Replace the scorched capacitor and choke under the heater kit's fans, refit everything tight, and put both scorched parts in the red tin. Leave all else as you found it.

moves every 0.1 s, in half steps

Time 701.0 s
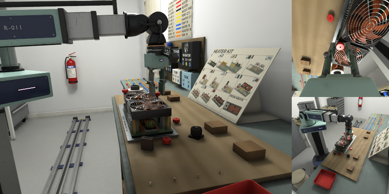C514 R510536428500600500423500436030e486480423

R500500500500336500500
R500500500500338500500
R500500500500338500500
R500500500500338500500
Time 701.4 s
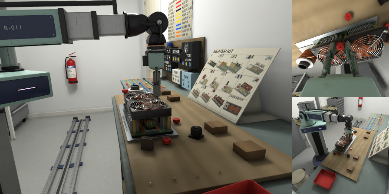C514 R510536428500600500502500400030e486480423

R500500500500336500500
R500500500500336500500
R500500500500336500500
R500500500500338500500
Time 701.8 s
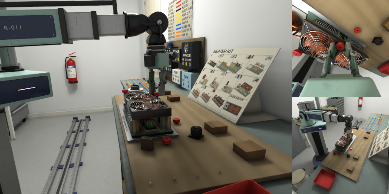C514 R510536428500600500580500440030e486480423

R500500500500338500500
R500500500500338500500
R500500500500336500500
R500500500500336500500
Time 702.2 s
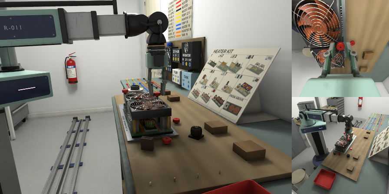C514 R510536428500600500597500524030e486480423

R500500500500336500500
R500500500500338500500
R500500500500338500500
R500500500500354500486
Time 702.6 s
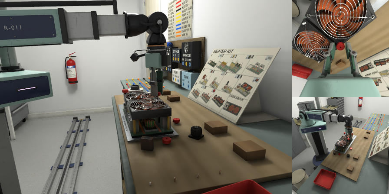C514 R510536428500600500542500591030e486480423

R500500500500436500500
R500500500500532500500
R500500500500608500500
R500500500500644500500
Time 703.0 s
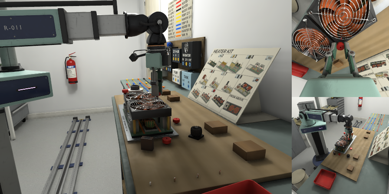C514 R510536428500600500553500585022e486480423

R500500500500658500500
R500500500500662500500
R500500500500662500500
R500500500500662500500
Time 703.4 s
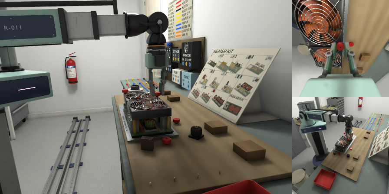C514 R510536428500600500599500513022e486480423

R500500500500662500500
R500500500500664500500
R500500500500664500500
R500500500500664500500
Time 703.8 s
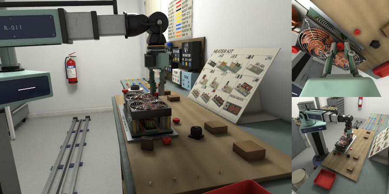C514 R510536428500600500579500439022e486480423

R500500500500662500500
R498500500500662500500
R498500500500664500500
R498500500500664500500
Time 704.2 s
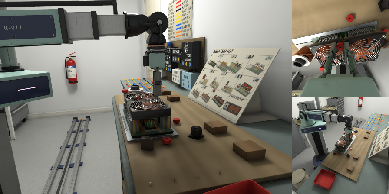C514 R510536427500600500502500400022e486480423

R498500500500664500500
R498500500500662500500
R498500500500662500500
R500500500500662500500
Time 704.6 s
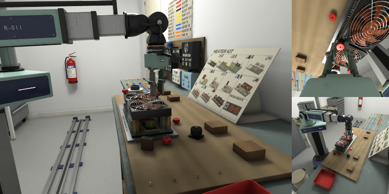C514 R510536427500600500416500445022e486480423

R500500500500664500500
R500500500500664500500
R500500500500664500500
R500500500500664500500
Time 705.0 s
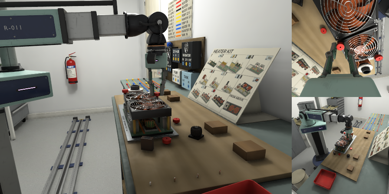C514 R510536427500600500405500531022e486480423

R500500500500662500500
R500500500500654500500
R500500500500614500500
hold
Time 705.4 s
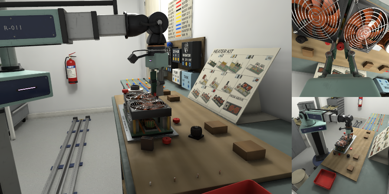C514 R510536427500600500453500588022e486480423

hold
hold
hold
hold
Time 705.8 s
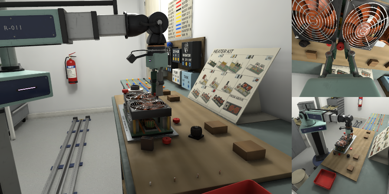C514 R510536427500600500459500591022e486480423

R500500500500452500510
R500500500500402500509
R500500500500362500500
R500500500500346500500
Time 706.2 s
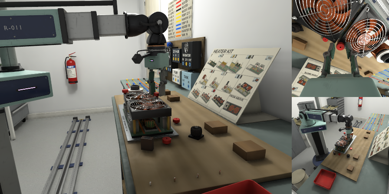C514 R510536427500600500427500568032e486480423

R500500500500340500500
R500500500500338500500
R500500500500336500500
R500500500500336500500
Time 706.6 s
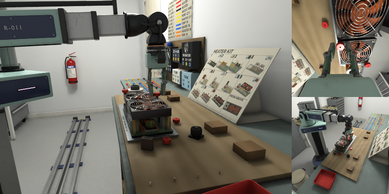C514 R510536427500600500403500476031e486480423

R500500500500336500500
R500500500500338500500
R500500500500338500500
R500500500500338500500
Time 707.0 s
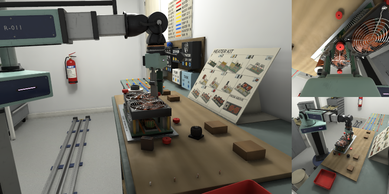C514 R510536427500600500449500414031e486480423

R500500500500336502500
R500500500500336502500
R500500500500336500500
R500500500500338500500
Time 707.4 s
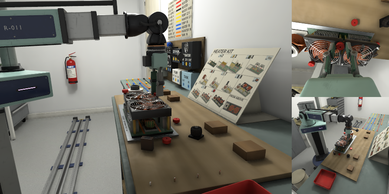C514 R510536427500600500546500411031e486480423

R500500500500338500500
R500500500500338500500
R500500500500336500500
R500500500500336500500
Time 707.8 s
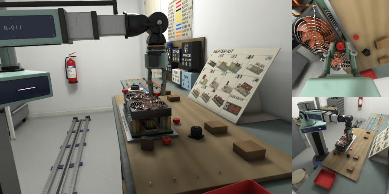C514 R510536427500600500598500480031e486480423

R500500500500336500500
R500500500500338500500
R500500500500338500500
R500500500500338500500
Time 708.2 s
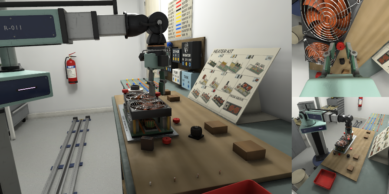C514 R510536427500600500584500555031e486480423

R500500500500336500500
R500500500500352500486
R500500500500436500500
R500500500500532500500
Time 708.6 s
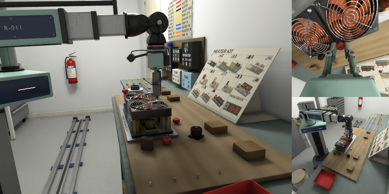C514 R510536428500600500524500597022e486480423

R500500500500608500500
R500500500500644500500
R500500500500658500494
R500500500500662500500
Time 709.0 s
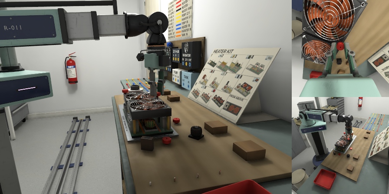C514 R510536428500600500584500554022e486480423

R500500500500662500500
R500500500500662500500
R500500500500664500500
R500500500500664500500
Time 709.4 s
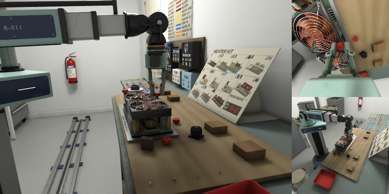C514 R510536428500600500595500469022e486480423

R500500500500664500500
R500500500500662500500
R500500500500662500500
R500500500500662500500
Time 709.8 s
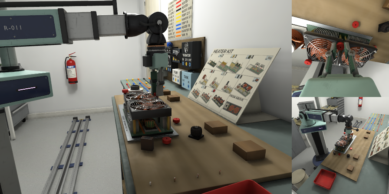C514 R510536428500600500535500406022e486480423

R500500500500664500500
R500500500500664500500
R500500500500664500500
R500500500500664500500
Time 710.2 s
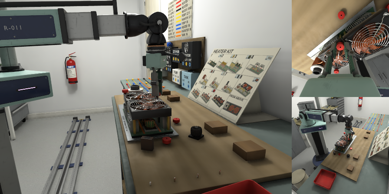C514 R510536427500600500448500414022e486480423

R500500500500664500500
R500500500500662500500
R500500500500662500500
R500500500500662500500
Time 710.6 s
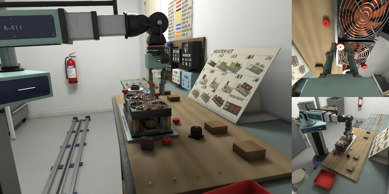C514 R510536427500600500401500487022e486480423

R500500500500664500500
R500500500500664500500
R500500500500664500500
R500500500500654500500
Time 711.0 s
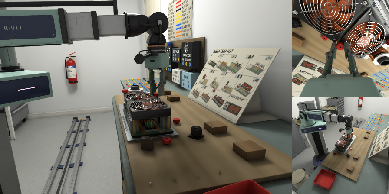C514 R510536427500600500428500569022e486480423

R500500500500614500500
hold
hold
hold
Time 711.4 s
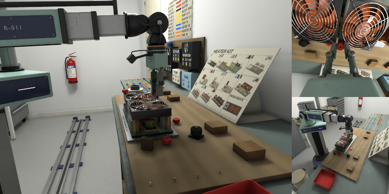C514 R510536427500600500459500591022e486480423

hold
hold
R500500500500452500510
R500500500500402500509
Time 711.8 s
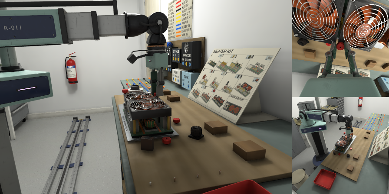C514 R510536427500600500455500589023e486480423

R500500500500362500500
R500500500500346500500
R500500500500340500500
R500500500500338500500
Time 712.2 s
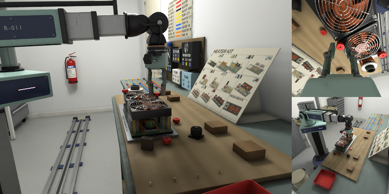C514 R510536427500600500405500531031e486480423

R500500500500336500500
R500500500500336500500
R500500500500336500500
R500500500500338500500
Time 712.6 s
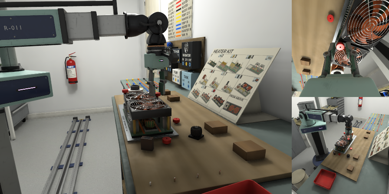C514 R510536427500600500417500445031e486480423

R500500500500338500500
R500500500500338500500
R500500500500336500500
R500500500500336500500
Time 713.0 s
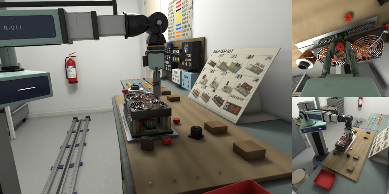C514 R510536427500600500502500400031e486480423

R500500500500336500500
R500500500500338500500
R500500500500338500500
R500500500500338500500
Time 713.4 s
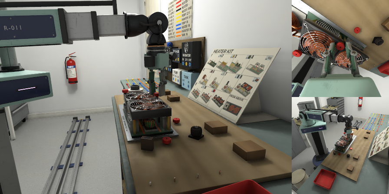C514 R510536427500600500579500439031e486480423

R500500500500336500500
R500500500500336500500
R500500500500336500500
R500500500500338500500
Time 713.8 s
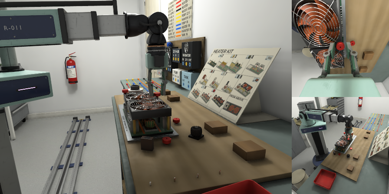C514 R510536427500600500597500524031e486480423

R500500500500338500500
R500500500500338500500
R500500500500336500500
R500500500500352500486
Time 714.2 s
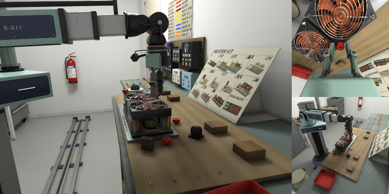C514 R510536427499600500542500591031e486480423

R500500500500436498500
R500500500500532498500
R500500500500608500500
R500500500500644500500
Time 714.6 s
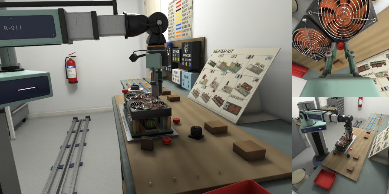C514 R510536427500600500553500585022e486480423

R500500500500658500500
R500500500500662500494
R500500500500662500500
R500500500500662500500
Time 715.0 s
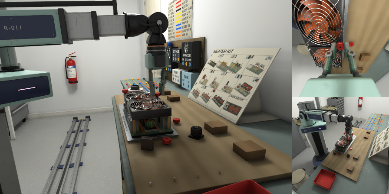C514 R510536427500600500597500524022e486480423

R500500500500664500500
R500500500500664500500
R500500500500664500500
R500500500500662500500
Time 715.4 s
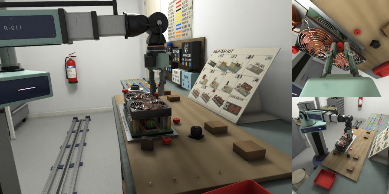C514 R510536427500600500579500439022e486480423

R500500500500662500500
R500500500500664500500
R500500500500664500500
R500500500500664500500
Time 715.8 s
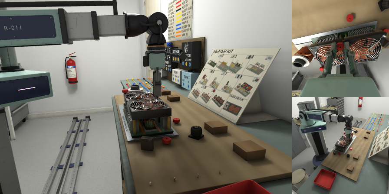C514 R510536427500600500502500400022e486480423

R500500500500662500500
R500500500500662500500
R500500500500662500500
R500500500500664500500
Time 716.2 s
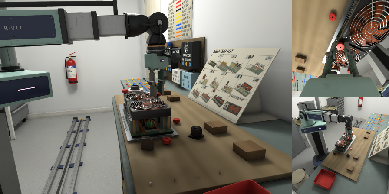C514 R510536428500600500416500445022e486480423

R500500500500664500500
R500500500500664500500
R500500500500664500500
R500500500500664500500
